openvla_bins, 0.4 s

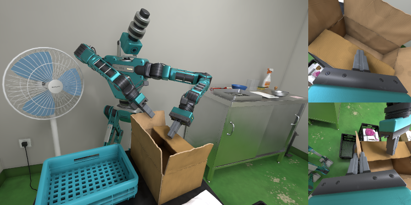R -16 61 736, 63 71 30, 48 -6 -88, 8. L 72 139 633, -53 78 -35, -77 -27 58, 0. Camera 481, 9 -94 -32

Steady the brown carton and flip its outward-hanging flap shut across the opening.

128 128 128 128 128 128 23 126 134 129 129 129 126 0
